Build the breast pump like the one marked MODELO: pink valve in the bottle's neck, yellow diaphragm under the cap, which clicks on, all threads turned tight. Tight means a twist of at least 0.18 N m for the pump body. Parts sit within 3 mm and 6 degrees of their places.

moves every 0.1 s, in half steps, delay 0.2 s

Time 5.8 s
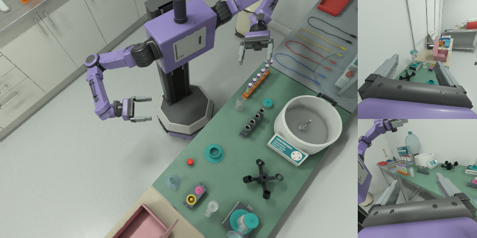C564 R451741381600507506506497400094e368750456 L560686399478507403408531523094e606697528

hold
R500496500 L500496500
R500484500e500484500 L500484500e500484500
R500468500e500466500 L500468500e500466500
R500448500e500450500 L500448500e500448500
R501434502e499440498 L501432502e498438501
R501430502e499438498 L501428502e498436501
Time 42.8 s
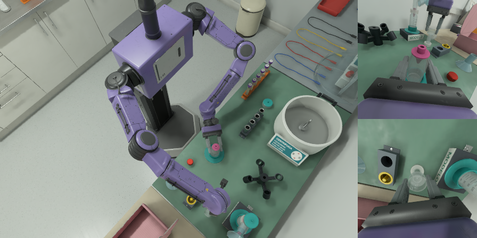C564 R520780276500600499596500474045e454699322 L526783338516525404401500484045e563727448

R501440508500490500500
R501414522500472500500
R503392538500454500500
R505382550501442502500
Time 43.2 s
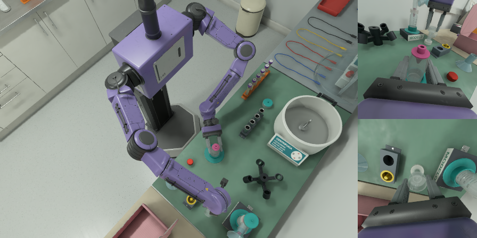C564 R520775276500600499597500476045e453697321 L526783338515525404401500484045e563727448

R506384559501440502500
R506396563503442501500
R506412569503446501500
R508424577501446502500
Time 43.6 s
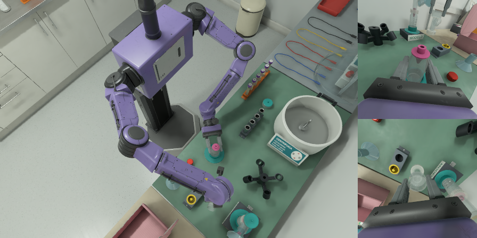C564 R520758283500600499600500504045e448686321 L526783338516525404401500484045e563727448

R509440586501448502500
R510454594501448502500
R512470602503448501500
R512482613502446499500
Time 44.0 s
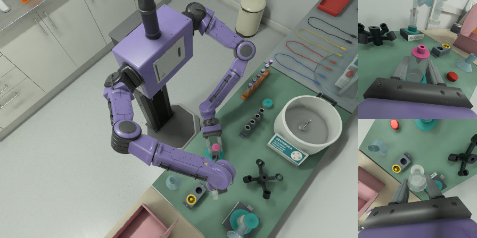C564 R522747295500600499595500532045e444677322 L526783338516525404401500484045e563727448

R514492623502442499500
R516498631500438500500
R515500629501438502500
R513500619501444502500
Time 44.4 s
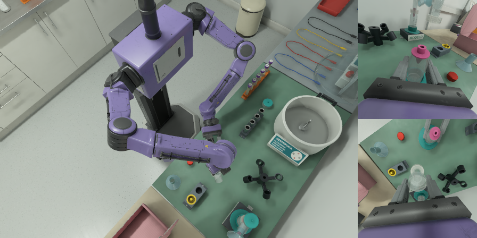C564 R524744312500600500582500558045e442673323 L526783338516525404401500484045e563727448

R510500598503454501500
R507500576502464499500
R505498550502476499500
R501500528500486500500
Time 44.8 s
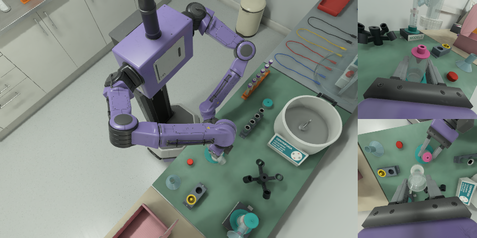C564 R526744329500600500561500579045e444671325 L526783339516525404401500484045e563727448

R501498513
hold
hold
hold
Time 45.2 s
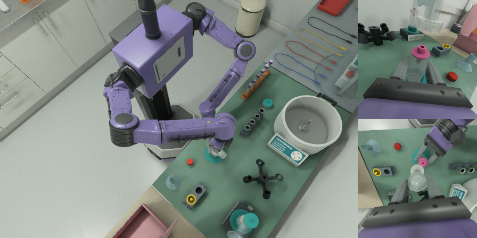C564 R526744334500600500555500584045e445670326 L526783338516525404401500484045e563727448

hold
R500500500
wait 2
R501502517
R499504533499500498500
R500512546
R500520544
R499528533
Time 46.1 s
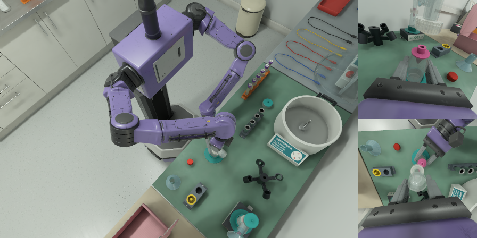C564 R526744336500600500555500584045e445670326 L526783338516525404401500484045e563727448

R500532520502500499500
R500534509 L500500500
R499534503
R500532500
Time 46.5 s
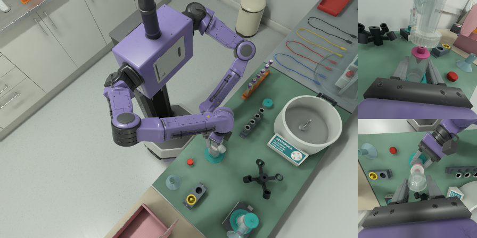C564 R526747342501600500555500584045e446671326 L526783339516525404401500484045e563727448

R500530500
R500520500
hold
hold
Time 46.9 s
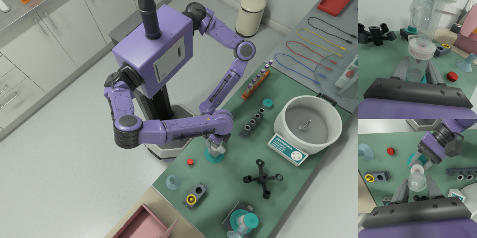C564 R526753342501600500555499584045e447673325 L526783338515525404401500484045e563727448

hold
hold
R500500500500524500500
R501502502500566500500
R501502502500606500500
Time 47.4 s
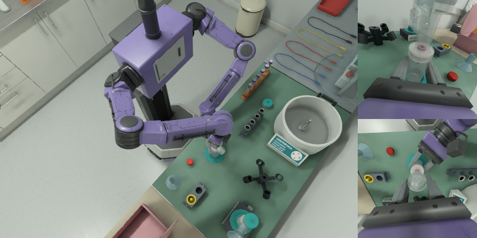C564 R526754342501600500555500584045e447674325 L526783339516524404401500484045e563727448

R501502502502634499500
R500502500502644499500
R500502500502648499500
R500502500502650499500
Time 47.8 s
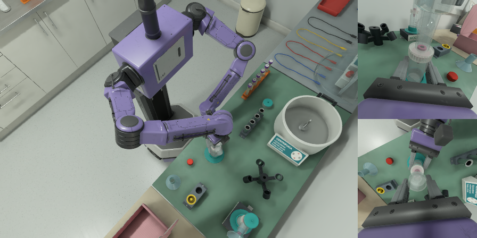C564 R526754342500600499585500553045e448674325 L526783339516524404401500484045e563727448

R501502502502650499500
R501502502501650497500
R501502502501650497500
R500502500501650497500
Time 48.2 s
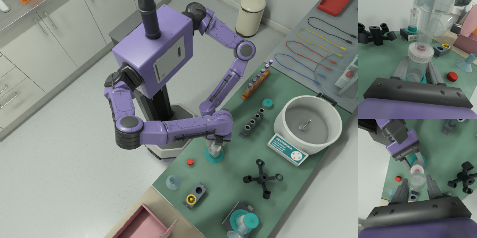C564 R526754342500600500598500478045e448674325 L526783339516524404401500484045e563727448

R500502500502650499500
R502502499502650499500
R503502501502652499500
R503504501502652499500
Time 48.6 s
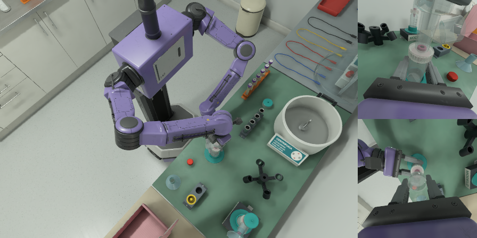C564 R526754342501600500553499415045e447675324 L526783339516525404401500484045e563727448

R501504502502650499500
R501504502502650499500
R501502502504650498500
R503502501504650498500
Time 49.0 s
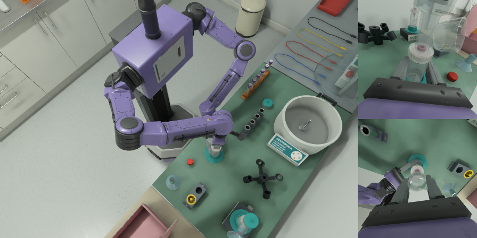C564 R526754342500600499476499403045e447675324 L526783339516525404401500484045e563727448

R503504501504650498500
R502504499501650497500
R502504499501650497500
R502504499501650497500
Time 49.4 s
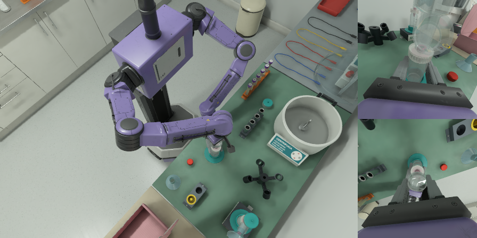C564 R526755342500600500414500449045e447676324 L526783339516525404401500484045e563727448

R502502499501652497500
R502502499501652497500
R502502499502652499500
R502502499502650499500
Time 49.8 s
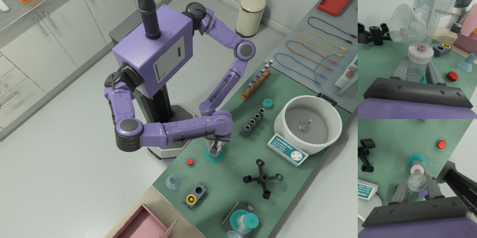C564 R526755342500600500403500525045e447677323 L526783339516525404401501484045e563727448

R502502499502650499500
R500502500502626499500
R500502500502584499500
hold
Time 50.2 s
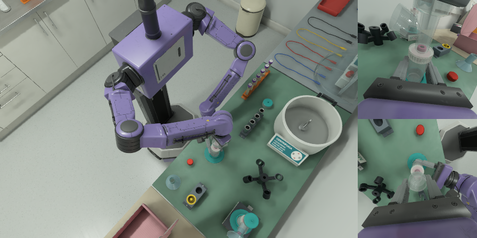C564 R526755342501600500451500587045e447678323 L526783339516525404401500484045e563727448

hold
R500502500500506500500
hold
hold
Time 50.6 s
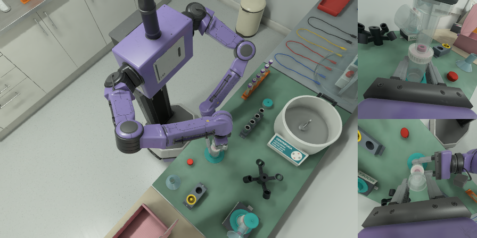C564 R526755342501600500485500599045e447679323 L526783339516525404401501484045e563727448

hold
R500502500500498500512
hold
hold
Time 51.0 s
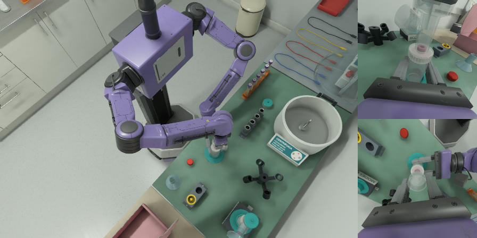C564 R526755342501600500486500599045e447679323 L526783339515525404401501484045e563727448

hold
R501498502500476500500
R500498500500432500500
R500500500500388500500
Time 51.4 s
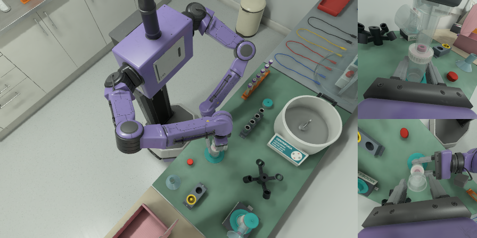C564 R526755342501600500485500599057e447679323 L526783338515525404401500484045e563727448

R500500500500360500500
R500500500500348500500
R500500500499344498500
R500500500497342499500
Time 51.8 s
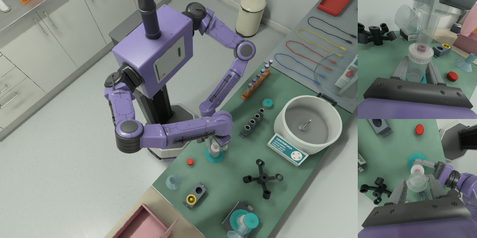C564 R526755342501600500436500577057e447678323 L526783338516525404401500484045e563727448

R500500500497342499500
R500500500498342501500
R500500500498344501500
R500500500498344501500
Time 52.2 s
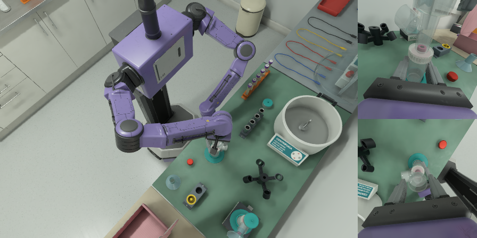C564 R526755342501600500400501505057e447677323 L526783338516525404401500484045e563727448

R500500500500344500500
R500500500500342500500
R500500500500342500500
R500500500497342499500
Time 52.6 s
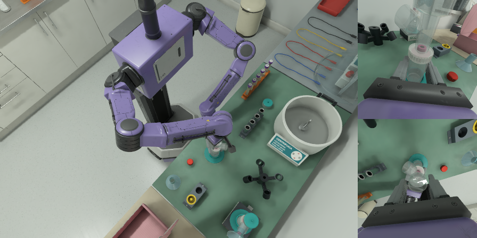C564 R526755342501600500429501430057e447676324 L526783338516525404401500484045e563727448

R500500500497342499500
R498500501498342501500
R500500500498342501500
R501498502498342501500
